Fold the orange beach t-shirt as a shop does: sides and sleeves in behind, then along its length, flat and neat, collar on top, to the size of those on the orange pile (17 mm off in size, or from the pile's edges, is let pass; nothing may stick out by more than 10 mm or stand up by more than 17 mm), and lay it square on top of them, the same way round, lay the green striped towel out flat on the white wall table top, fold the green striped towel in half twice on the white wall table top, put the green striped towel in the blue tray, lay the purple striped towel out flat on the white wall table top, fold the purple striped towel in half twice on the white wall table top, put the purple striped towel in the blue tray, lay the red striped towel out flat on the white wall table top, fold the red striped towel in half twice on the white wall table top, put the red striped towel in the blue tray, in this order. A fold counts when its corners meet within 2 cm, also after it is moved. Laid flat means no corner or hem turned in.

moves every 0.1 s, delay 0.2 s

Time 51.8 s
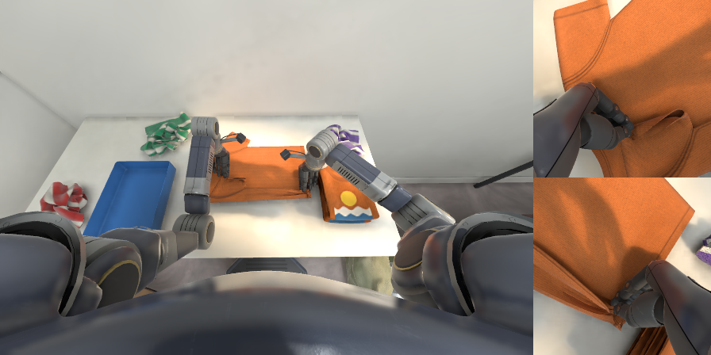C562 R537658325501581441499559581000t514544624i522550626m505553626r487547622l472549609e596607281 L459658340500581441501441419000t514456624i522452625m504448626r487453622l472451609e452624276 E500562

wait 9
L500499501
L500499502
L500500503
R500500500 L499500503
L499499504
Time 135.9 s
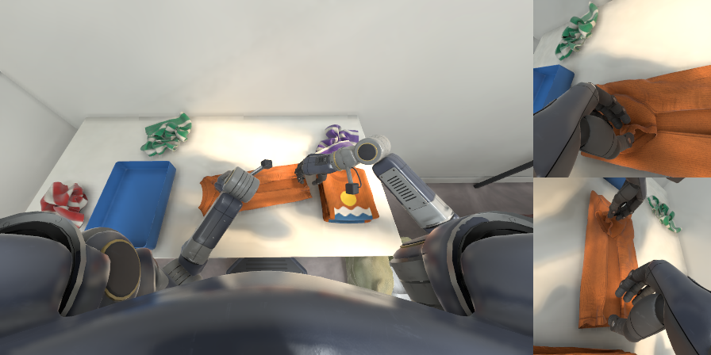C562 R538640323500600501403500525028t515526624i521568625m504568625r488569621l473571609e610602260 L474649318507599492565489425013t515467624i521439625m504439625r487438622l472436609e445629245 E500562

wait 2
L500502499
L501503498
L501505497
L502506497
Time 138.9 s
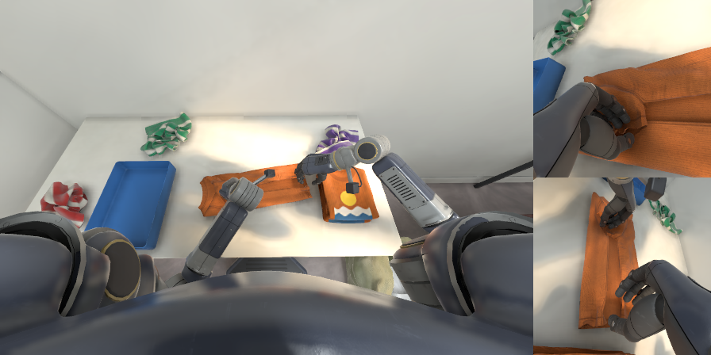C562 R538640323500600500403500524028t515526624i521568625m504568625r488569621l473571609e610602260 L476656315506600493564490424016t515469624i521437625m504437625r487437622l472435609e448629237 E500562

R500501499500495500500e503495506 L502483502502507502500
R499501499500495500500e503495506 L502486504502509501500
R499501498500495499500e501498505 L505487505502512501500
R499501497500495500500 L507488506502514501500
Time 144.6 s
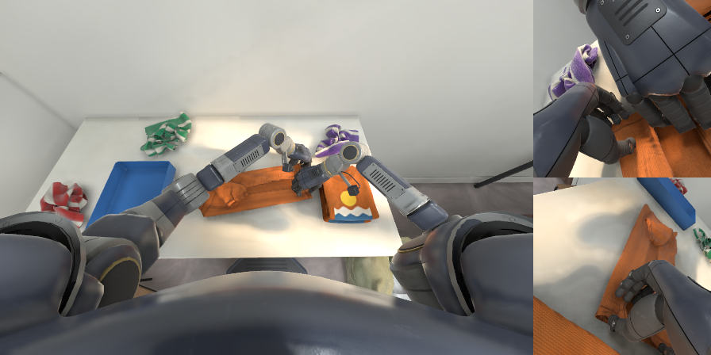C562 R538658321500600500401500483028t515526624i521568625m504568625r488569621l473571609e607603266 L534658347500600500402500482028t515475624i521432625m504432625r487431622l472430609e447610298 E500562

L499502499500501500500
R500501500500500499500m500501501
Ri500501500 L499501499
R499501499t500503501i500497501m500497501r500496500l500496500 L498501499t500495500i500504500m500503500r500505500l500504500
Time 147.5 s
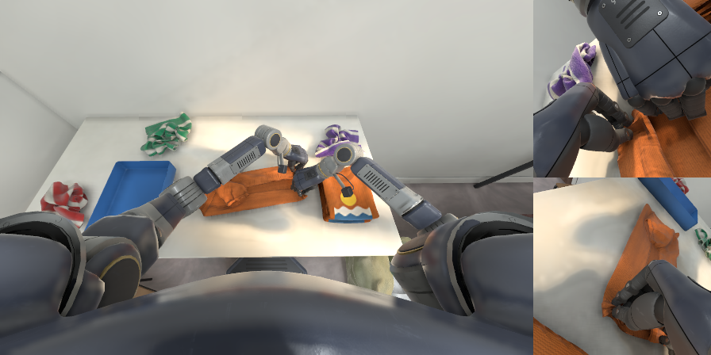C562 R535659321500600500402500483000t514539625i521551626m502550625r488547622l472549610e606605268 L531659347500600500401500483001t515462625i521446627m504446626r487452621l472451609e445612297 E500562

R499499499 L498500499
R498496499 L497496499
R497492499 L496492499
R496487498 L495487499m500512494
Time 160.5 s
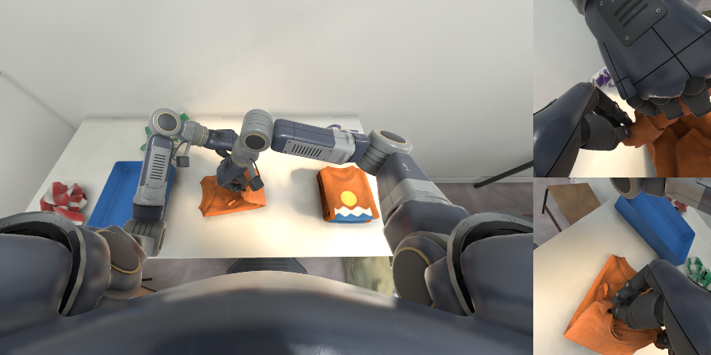C562 R479626310521598503404521483000t515540625i522551626m505551625r488547622l472549610e569586314 L475626337521598504404521483000t514457624i522446627m503447625r487453621l472451609e421620271 E500562

R481505494 L480506497
R480507494500500499500 L480507497500500499500
R480508494501500499500 L480508497500500498500
R481509494501500498500e478497502 L480509497
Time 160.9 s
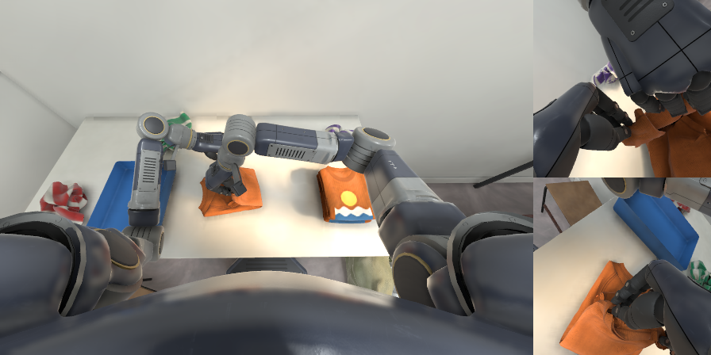C562 R471628308523597504404523483000t515540625i522551626m505551625r488547622l472549610e561585316 L467628336523597504404523483000t514457624i522446627m503447625r487453621l472451609e421621268 E500562

R482510494e479497501 L481510497500500499500
R483512494500500499500 L482511498501500498500
R483513494501500498500 L483513498
R485514494501500498500 L484514498500500499500
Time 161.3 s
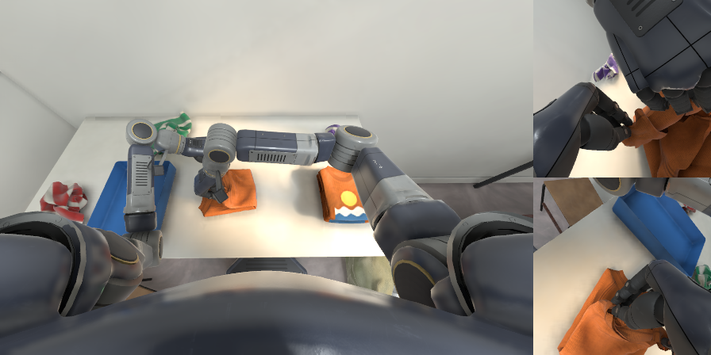C562 R463633306526597505405526483000t515540625i522551626m505551625r488547622l472549610e552585317 L458633335526597504405526483000t514457624i522446627m503447625r487453621l472451609e421622264 E500562

R486515495 L485515498500500498500
R487517496500500499500 L487516497
R488518497501500498500 L488518497500500498500
R491519497501500498500 L490519497501500498500
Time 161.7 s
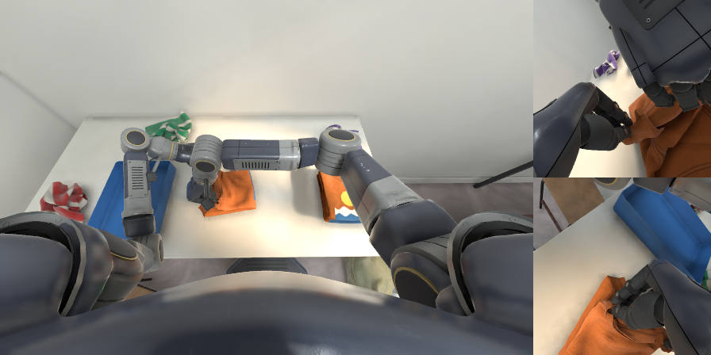C562 R456640304528596505406529483000t515540625i522551626m505551625r488547622l472549610e543586315 L451640335529596505406529483000t514457624i522446627m503447625r487453621l472451609e422623261 E500562

R493519497501500498500 L493519498501500498500
R495519498501500498500 L496518498
R497517499e492502497 L497517498500500499500e498499498
R499513499500500499500 L498514499500500499500
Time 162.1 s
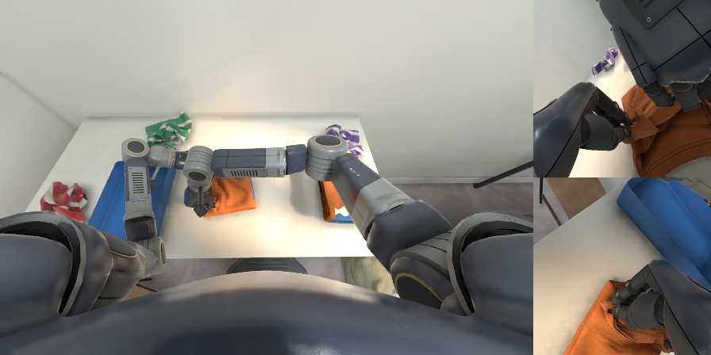C562 R452648303532594506407533484000t515540625i522551626m505551625r488547622l472549610e537588313 L447648334532595506407532483000t514457624i522446627m503447625r487453621l472451609e423624259 E500562

R500509499 L499509499501500499500
R501505498 L501504499
L501501499500500500500
hold
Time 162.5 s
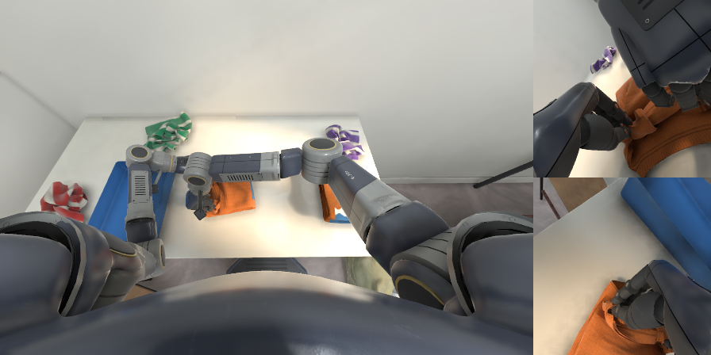C562 R451654303534594506408534484000t515540625i522551626m505551625r488547622l472549610e535589311 L446654334534594506407534484000t514457624i522446627m503447625r487453621l472451609e423624258 E500562

hold
R497499499t505535481i497480490m499491495r500502500l500501500 L498499499t505467483i497523490m502508496r500499501l500498500
R494499498t502518492i498494497m499500498r499508501l499505500 L495499498t503485492i499510495m501500498r500492501l499493501
R491499497t501496498i499508499m500511499r500515501l499514500 L491499497t501507499i499495499m501491500r500488500l499483501
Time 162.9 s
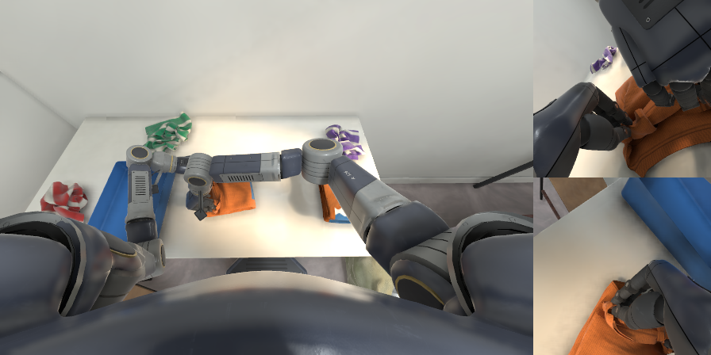C562 R451654303534594506407534484000t515540625i522551626m505551625r488547622l472549610e535590311 L446654334534594506407534484000t514457624i522446627m503447625r487453621l472451609e423624258 E500562

R488498497t501488500i500513500m501513500r500518501l500516500 L488499497t501515500i498492498m500489500r500487500l500487500
R485497497500500504500t501485501i500514500m500513501r500511499 L485498497500500502500t501517502i498489499m500489501r501492499
R484497497499500508500t500490501i500508500m500506501l501506500 L484497496499500504500t500511501m500494500r500493500l501495499
R487497496498500510500t500497500 L486496496499500505500t500503500i500497500m500499500
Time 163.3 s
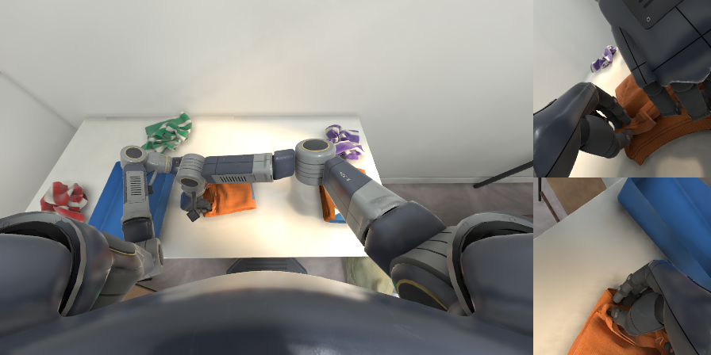C562 R446654302533594506407534484013t515534624i521561626m504562624r487564623l472564610e530589310 L441654333533594506407534484012t515466624i521440625m504437625r487440622l472436610e422624258 E500562

R492495496498500510500i500499500m500499500 L488494498499500506500
R496490496498500511500 L490490499499500507500t500499500r500499500
R499486494498500511500 L492486501499500507500
R501483494499500510500e517502504 L494482502499500507500
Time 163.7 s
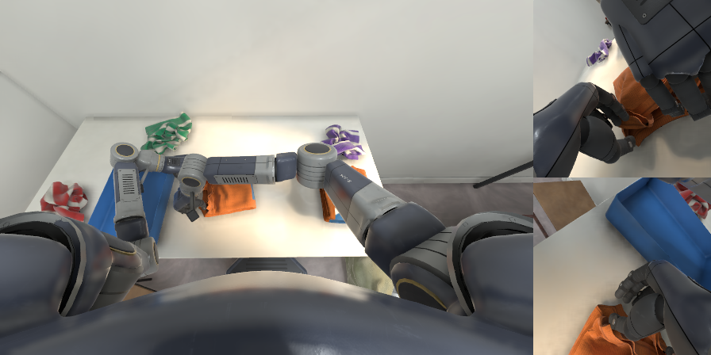C562 R440652301519598503403519483023t515528624i521566625m504566625r487566621l472568610e532591309 L435652332526597504405526483023t515472624i521434625m504435625r487435622l472432609e419622258 E500562

R502482495499500508500 L496481503499500507500
R502484496499500506500 L498484503499500506500
R502488497499501504500 L500488503499500505500
R503491497 L501490502499500504500
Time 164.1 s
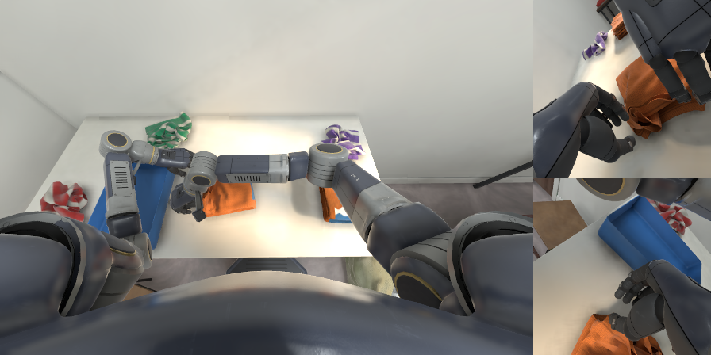C562 R439645299505600501402505483023t515528624i521565626m504565625r487566621l472568610e539593311 L431645334516599503403516483022t515472624i521434625m504435625r487434622l472432609e415620261 E500562

R505492498500501501500 L502492502499500503500
R508493499500502501500 L502493502500500503500
R511493499500502501500 L501493502500500504500
R513494499500503501500 L502493502499500504500
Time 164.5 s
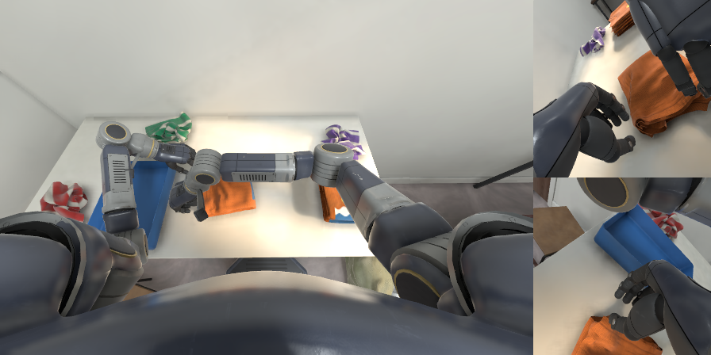C562 R441641298502600501401502484023t515528624i521565626m504565625r487566621l472568610e542593311 L431641335510599502402510483022t515472624i521434625m504435625r487434622l472432609e413619263 E500562

R514494498500503500500 L502493502499500503500
R516494499500504500500 L502494503500500502500
R518495499500505501500 L502495503500500502500
R521496499500505501500 L502495502500500503500
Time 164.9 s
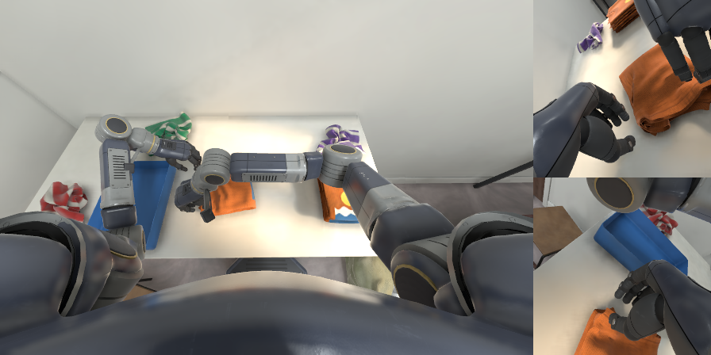C562 R446638298501600500401501489023t515528624i521565626m504565625r487566621l472568610e547594311 L431638336505600501402505483022t515472624i521434625m504435625r487434622l472432609e412617265 E500562

R522496499500505500500e521503498 L502495502
R524496499500506500500e522502498 L503496502500500502500
R525497499500506500500 L503497502
R524498499500506500500 L503498502500500501500
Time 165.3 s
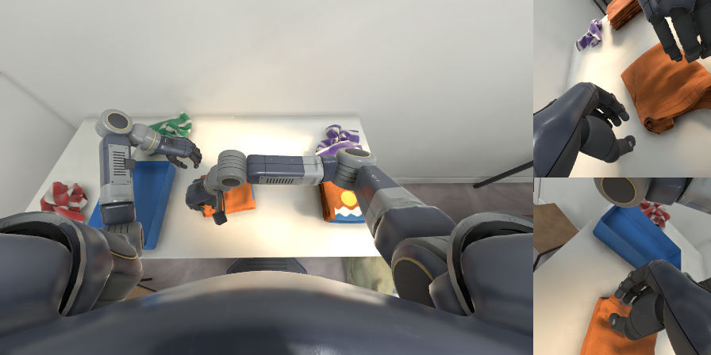C562 R455637298500600500400500497023t515528624i521565626m504565625r487566621l472568610e556597310 L432636338502600501402502483022t515472624i521434625m504435625r487434622l472432609e411616267 E500562

R522498499500505500500 L503498502
R518499498500504499500
R514500499500503499500 L502499500
R508500499500502500500
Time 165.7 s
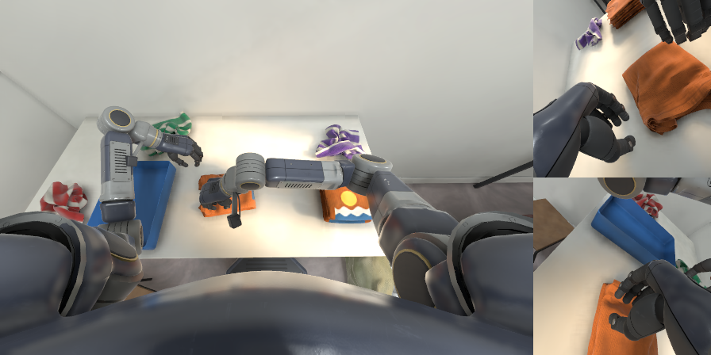C562 R464636299500600500400500505023t515528624i521565626m504565625r487566621l472568610e566599307 L432636339500600500402500483022t515472624i521434625m504435625r487434622l472432609e410615269 E500562

hold
hold
hold
R504499501500499501500t500493500i500507500m500507500r500507500l500507500 L506499499499500502500t500507500i500493500m500493500r500493500l500493500
R509500503500497503500 L513499500499500503500e499498503
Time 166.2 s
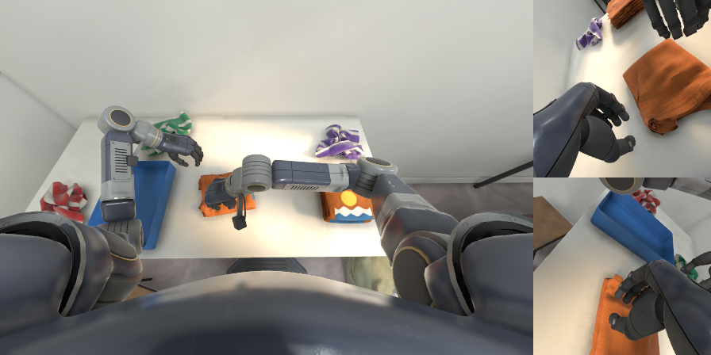C562 R467636298500600500400500508023t515528624i521565626m504565625r487566621l472568610e569600306 L433636339500600500402500483022t515472624i521434625m504435625r487434622l472432609e410615269 E500562

R514501505500496505500 L520499500500500505500
R518501506500495506500 L525499500500500506500
R520502507500494507500 L530500499499500507500
R520503508500493508500 L532501499498500508500
